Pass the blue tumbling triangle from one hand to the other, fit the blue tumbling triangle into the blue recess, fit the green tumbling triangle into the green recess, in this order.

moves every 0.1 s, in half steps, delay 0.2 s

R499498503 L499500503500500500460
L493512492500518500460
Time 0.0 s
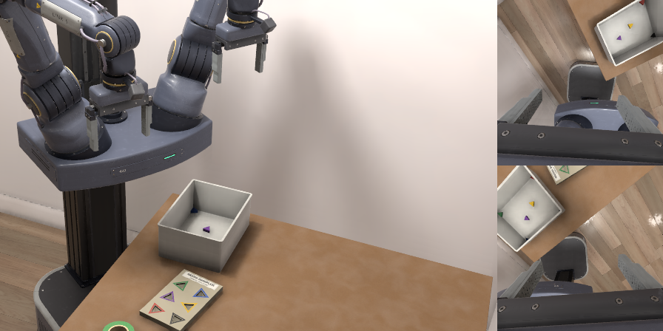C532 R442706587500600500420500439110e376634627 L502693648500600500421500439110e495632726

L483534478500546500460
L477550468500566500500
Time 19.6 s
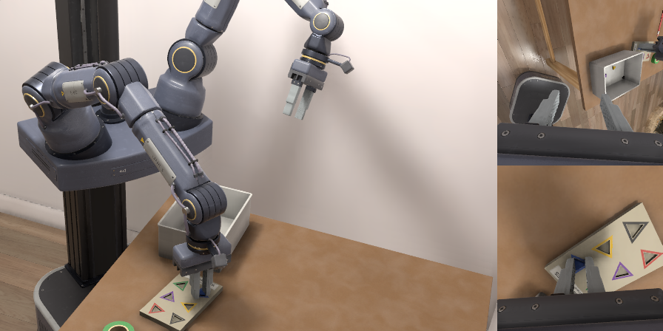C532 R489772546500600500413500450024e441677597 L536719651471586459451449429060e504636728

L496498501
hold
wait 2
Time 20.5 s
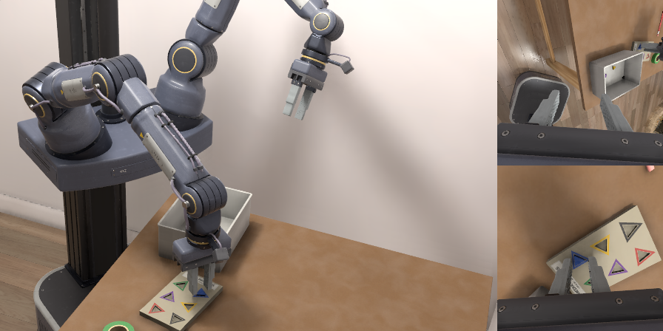C532 R488764546500600500417500444024e438671599 L536719651471586459451449429060e504636728

R510410537500476500500
R517438566500478500500
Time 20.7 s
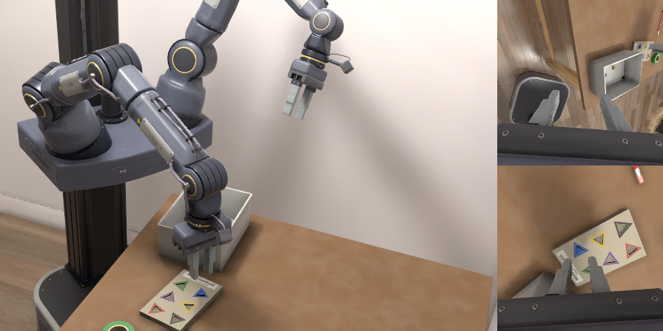C532 R489753547500600500421500438023e436666601 L536719651471586458451449429060e504636728

R521472588500478500500
R524490598500478500500e506462551
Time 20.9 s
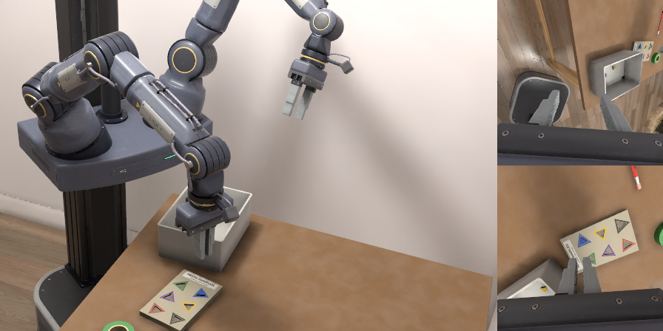C532 R490744552500600500428500431000e435661605 L536719651471586459451449429060e504636728

R525496602500478500500e508468550
R525498602500478500500
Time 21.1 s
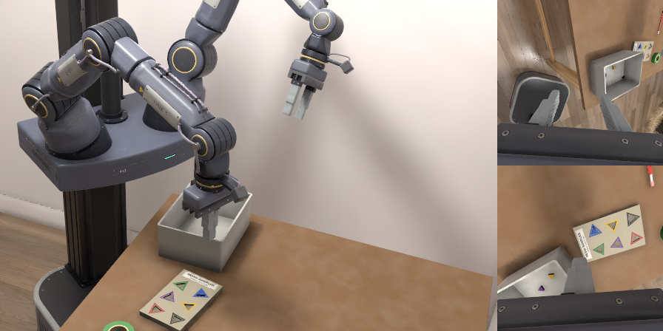C532 R494742565500600500435500424000e435656611 L536719651471586459451449429060e504636728

R525498602500478500500
R526498603500478500500
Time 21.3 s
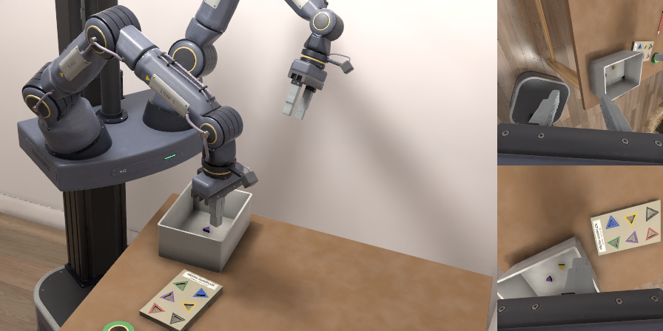C532 R496742573500600500440500420000e436653616 L536719651471586459451449429060e504636728

R525500602501478502500
R524512598500478500500
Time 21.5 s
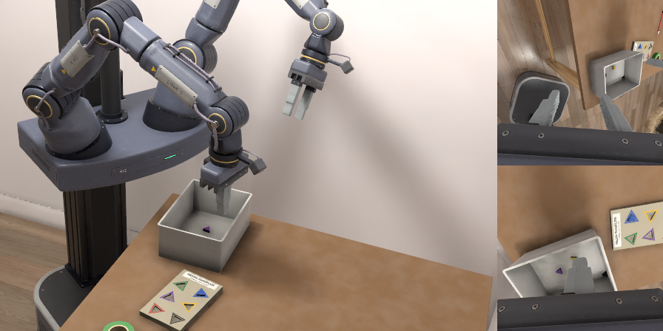C532 R499741585500600499447500415000e436650621 L536719651471586459451449429060e504636728

R521528590502478499500
R513556563502480499500
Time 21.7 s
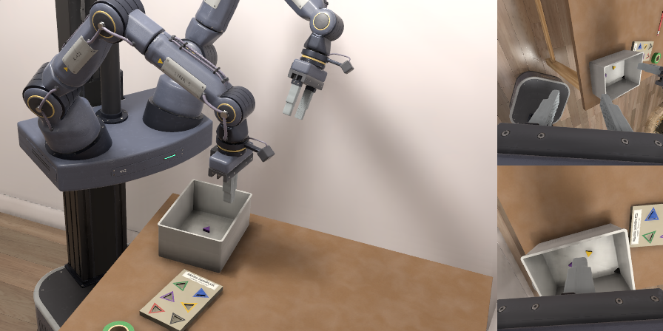C532 R502742596500600499454499411000e437649625 L536719651471586459451449429060e504636728

R507580536500484500500
R501578515500490500500
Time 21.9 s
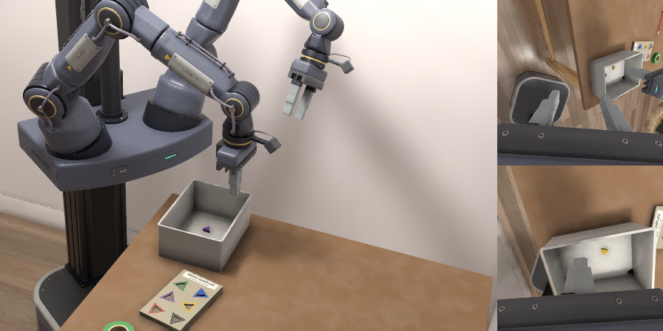C532 R505746605500600500462500407000e440650627 L536719651471586458451449429060e504636728

R500560504
R498532501
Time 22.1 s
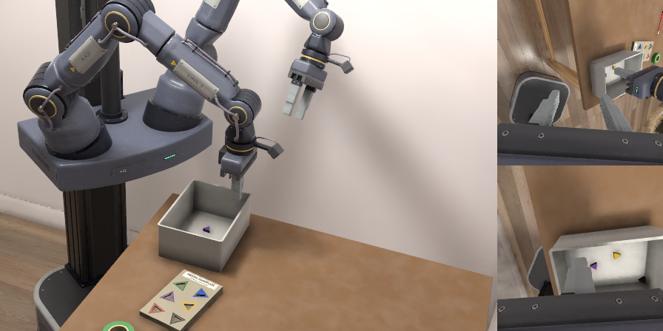C532 R505756608500600500467499406000e444654626 L536719651471586458451449429060e504636728

hold
hold
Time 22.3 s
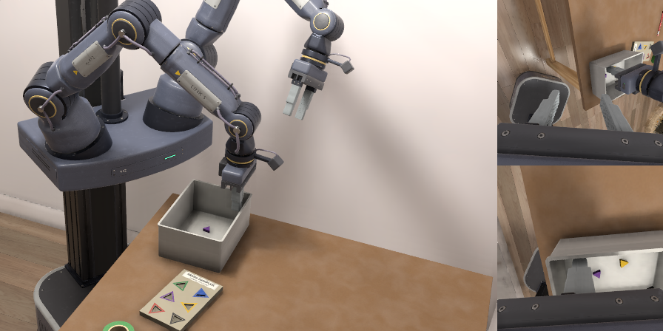C532 R506762608500600500468500405000e446656626 L536719651471586458451449429060e504636728

hold
hold
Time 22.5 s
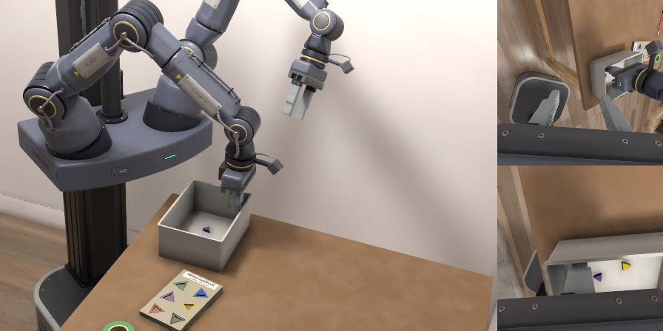C532 R506762608500600500468500405000e446656626 L536719651471586458451449429060e504636728

hold
hold
R497498499
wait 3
R507520512
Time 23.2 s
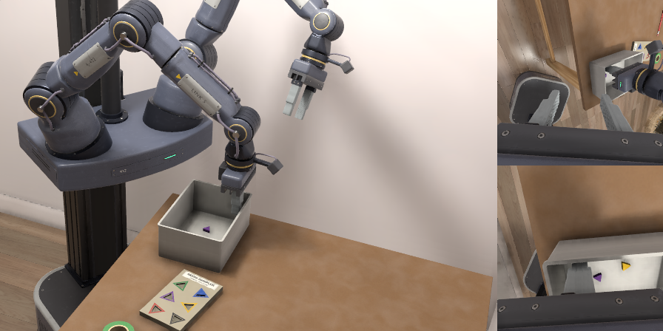C532 R506762608500600500468500405000e445656625 L536719651471586458451449429060e504636728

R515540524
R515546522
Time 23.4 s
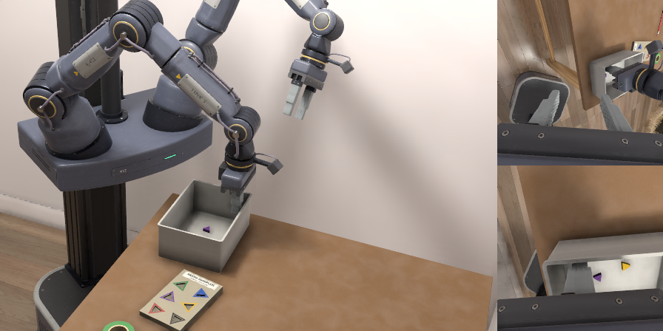C532 R506764609500600500468500405000e447657626 L536719651471586458451449429060e504636728

R507538512
R500526506
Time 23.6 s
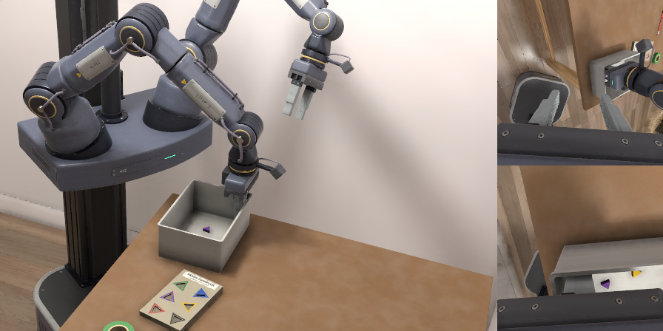C532 R508769611500600500468500405000e450660627 L536719651471586458451449429060e504636728

R498514501
hold
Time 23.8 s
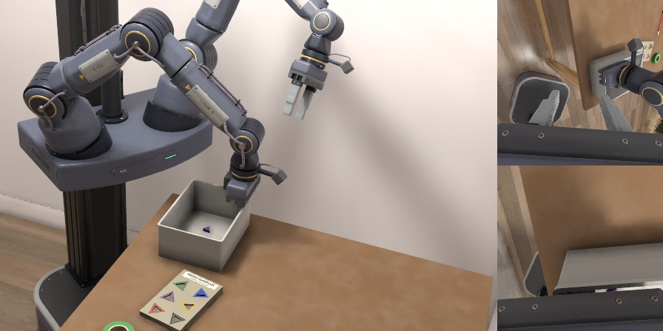C532 R509772612500600500468500405000e452662627 L536719651471586458451449429060e504636728

hold
hold
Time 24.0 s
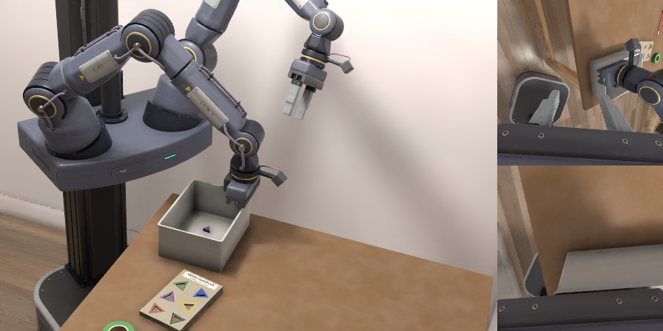C532 R509772612500600500468500405000e452662626 L536719651471586458451449429060e504636728

R495504498
R493504494
R490502491
R488502490
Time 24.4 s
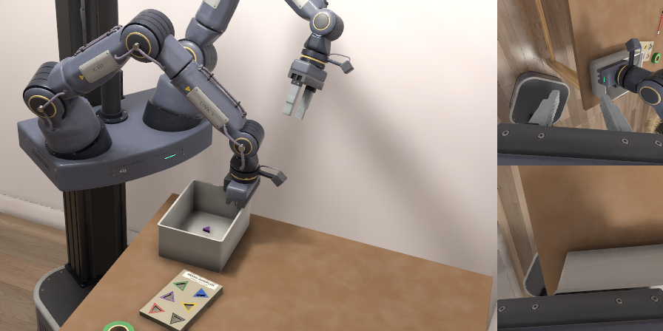C532 R509772612500600500468500405000e451662626 L536719651471586458451449429060e504636728

R488504492
R491504493
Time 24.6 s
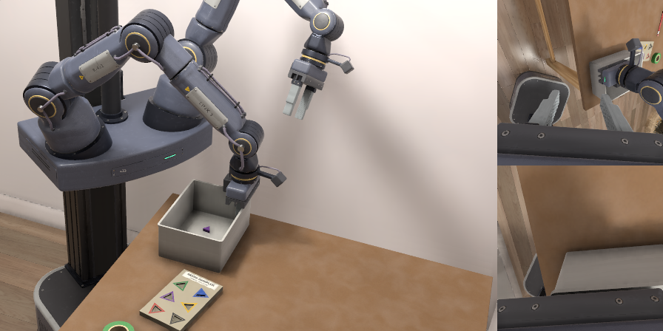C532 R508772611500600500468500405000e451662626 L536719651471586458451449429060e504637728

R490502491
R488502492
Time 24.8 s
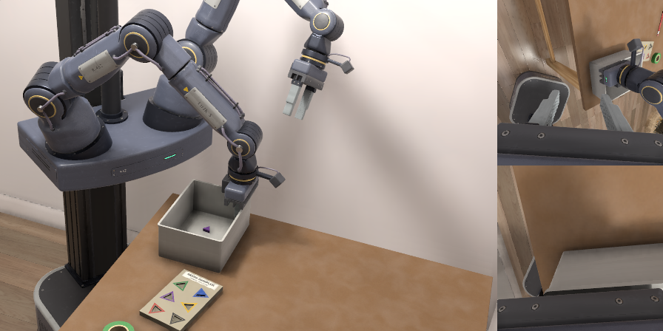C532 R508772610501600500468500405000e451661625 L536719651471586458451449429060e504636728

R488502492
R490504491
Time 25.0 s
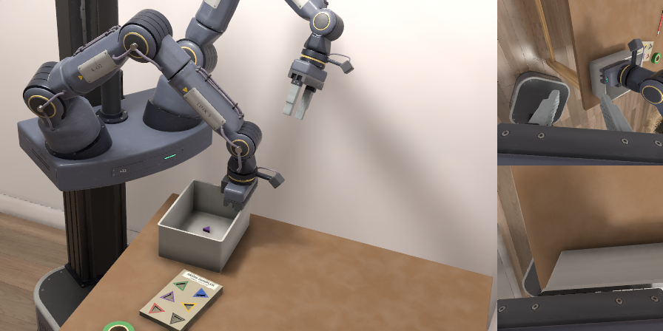C532 R507772609500600500468500405000e450661625 L536719651471586458451449429060e504636728

R490502491
R490502491
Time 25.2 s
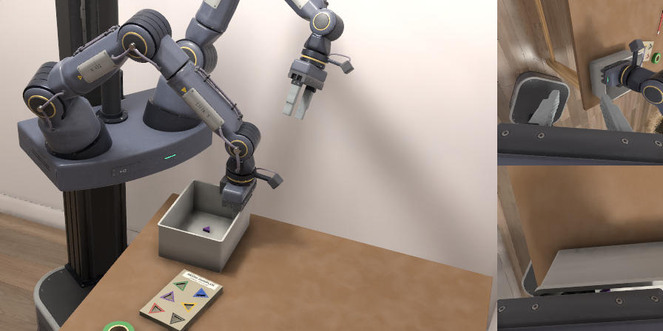C532 R506772609500600500468500405000e450661624 L536719651471586458451449429060e504636728

R490504491
R491502493
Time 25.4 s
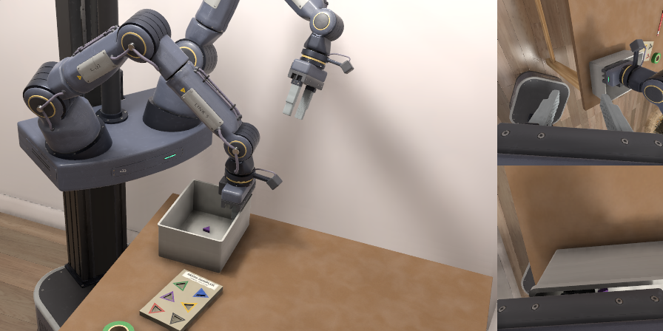C532 R506772608500600500468500405000e450661624 L536719651471586458451449429060e504636728

R492498495
R495492498500500500524
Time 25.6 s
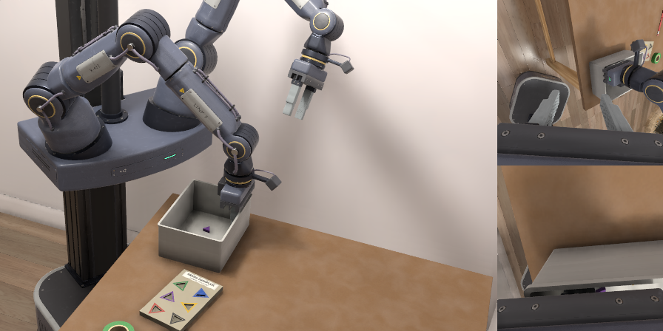C532 R505772607500600500468500405000e449661623 L536719651471586458451449429060e504636728

R501490504
R505490509500502500500
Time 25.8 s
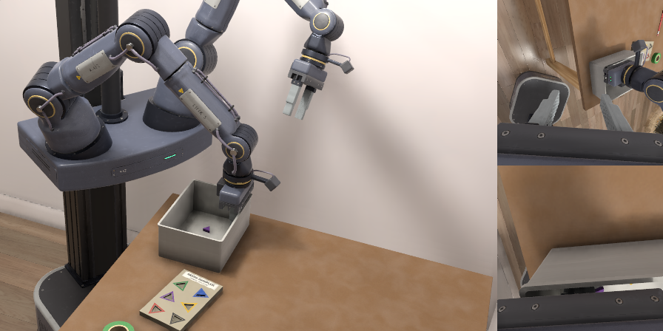C532 R505772607500600500468500405000e449660623 L536719651471586459451449429060e504637728

R506492511
R505494509500502500500
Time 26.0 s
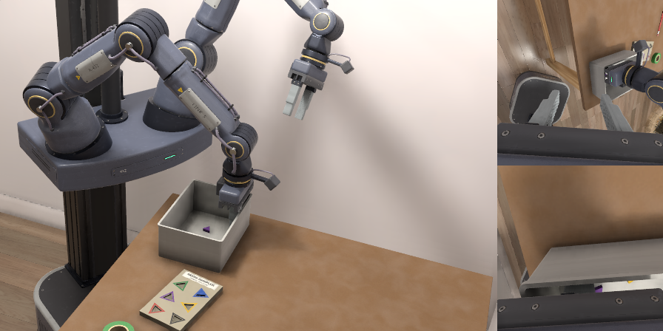C532 R505771607500600500468500405000e449660624 L536719651471586458451449429060e504636728

R504496505500502500500
hold
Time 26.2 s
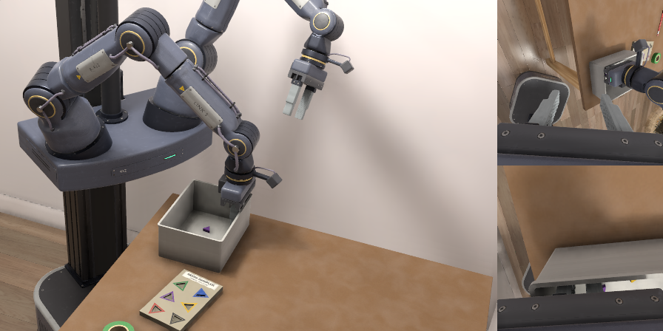C532 R506771608500600500467500406024e449660625 L536719651471586458451449429060e504636728

hold
hold
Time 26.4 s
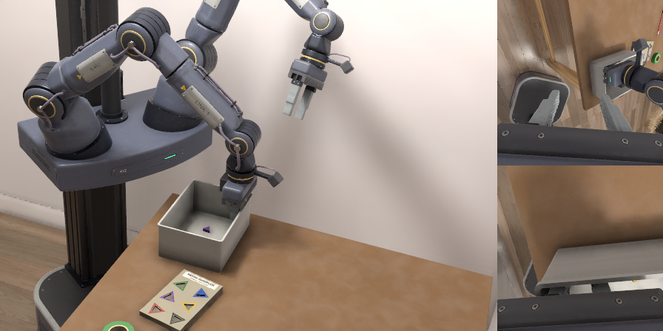C532 R507770609500600500466500406024e450660625 L536719651471586458451449429060e504636728

R496508500
R496518500500502500500
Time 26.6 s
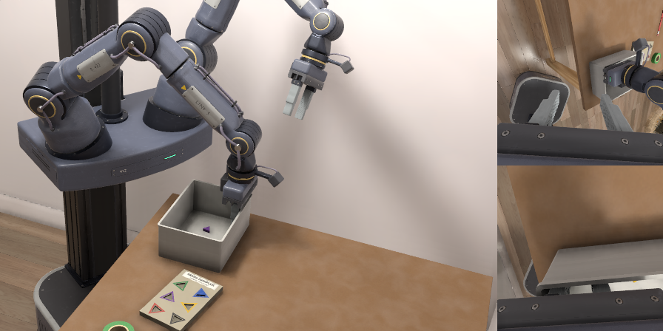C532 R507770609500600500466500406024e450660625 L536719651471586458451449429060e504636728

R498514501
hold
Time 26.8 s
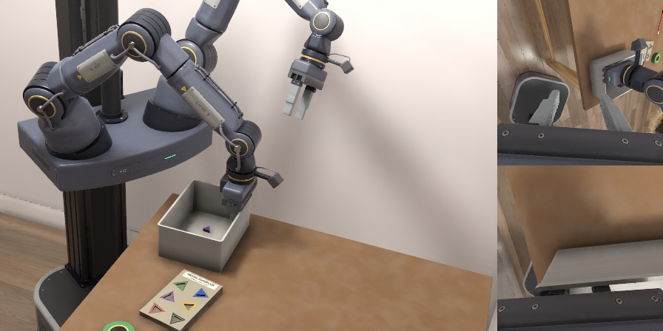C532 R507773609500600500465500406024e450661625 L536719651471586458451449429060e504636728

R498500501
R497500499500500500476
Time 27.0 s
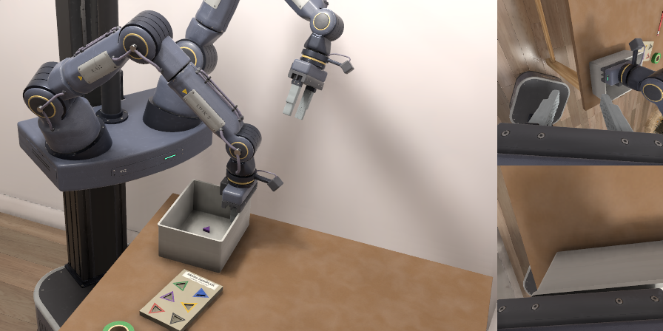C532 R507773609500600500465500406024e451662625 L536719651471586458451449429060e504636728

hold
hold
R496498501
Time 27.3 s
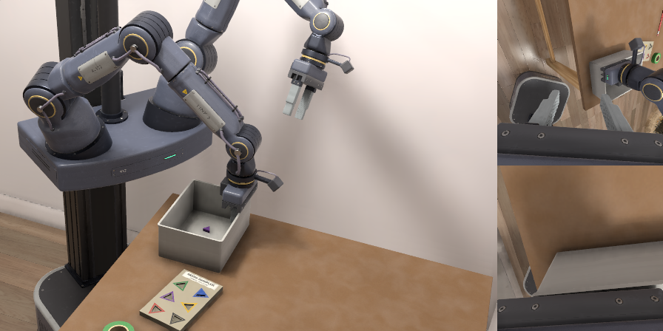C532 R507773608500600500465500406017e451662624 L536719651471586458451449429060e504636728

hold
hold
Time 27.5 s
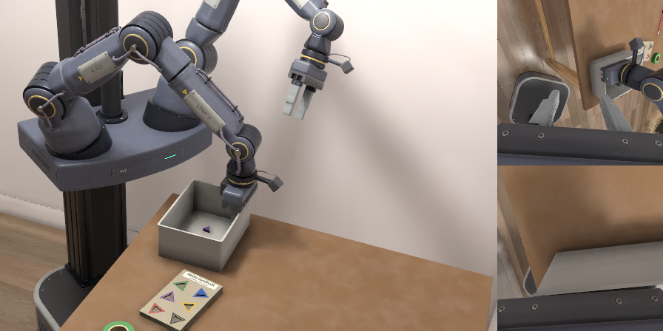C532 R507773608500600500465500406015e451662624 L536719651471586458451449429060e504636728

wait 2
R498468501
R498436501
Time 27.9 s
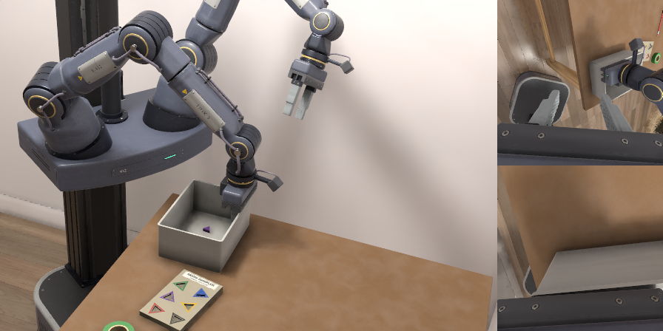C532 R507773609500600500465500406015e451662625 L536719651471586458451449429060e504636728

R498412501
R497402499500498500500
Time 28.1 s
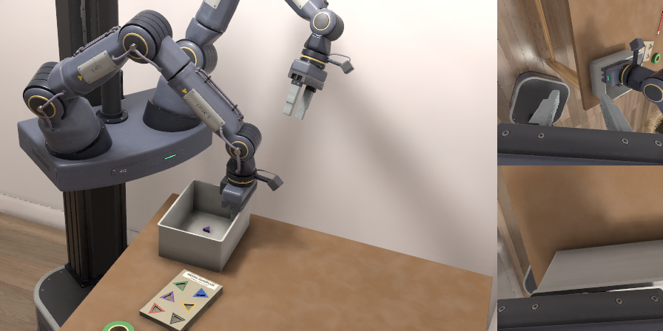C532 R507766608500600500465500406015e448658625 L536719651471586458451449429060e504636728

R491398486500492500500
R482406468500484500500
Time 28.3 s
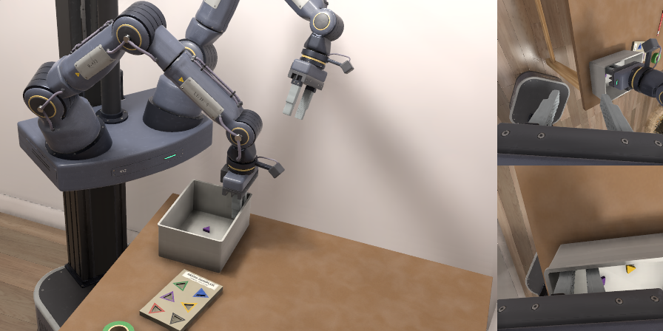C532 R507759609500600500465500406015e444654626 L536719651471586458451449429060e504636728

R467438442500480500500
R456470418500478500500
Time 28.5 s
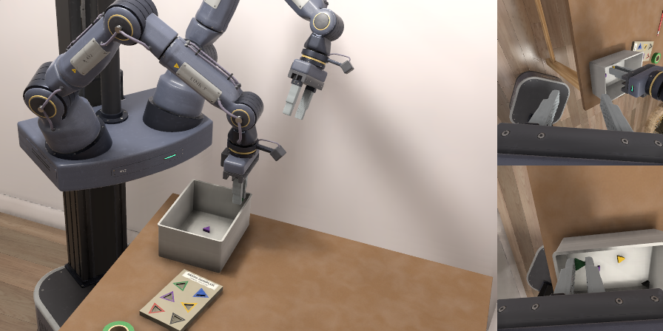C532 R506748606500600500469500405015e439650625 L536719651471586458451449429060e504636728

R452488407500478500500
R450496408500478500500
